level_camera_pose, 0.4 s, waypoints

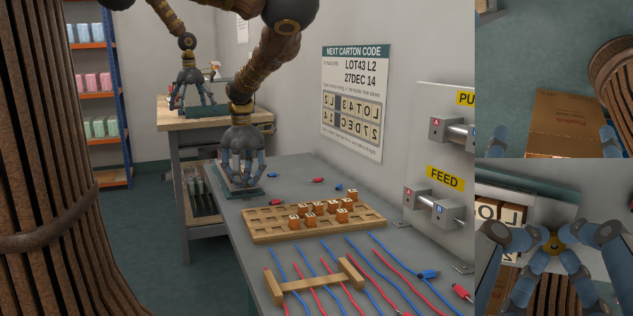R 2 398 1051, 0 100 0, -34 0 -94, 23, tips 0 -21 179, 22 -1 178, 1 22 178, -21 1 179. L -213 249 1605, 0 100 0, 93 0 -37, 195, tips 0 110 179, 110 0 179, 0 -110 179, -110 0 179. Base. Camera 1271, -1 30 96, 100 5 0
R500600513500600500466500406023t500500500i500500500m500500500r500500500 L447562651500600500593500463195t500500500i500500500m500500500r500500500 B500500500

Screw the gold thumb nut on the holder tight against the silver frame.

R500600513501600499409500458008t500506497i489502494m498491495r511498494
